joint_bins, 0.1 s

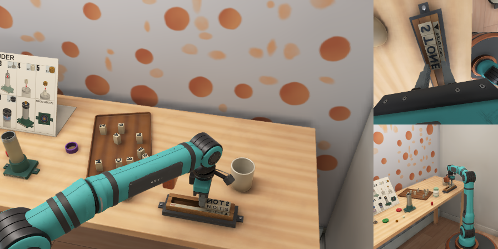R joints 78 1 99 0 81 -130, 185 -592 78, 0 0 -100, -78 62 0, 28. Camera -550 -185 1118, 69 -33 -65, -44 -90 -1

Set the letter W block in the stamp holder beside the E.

125 128 122 128 135 138 66
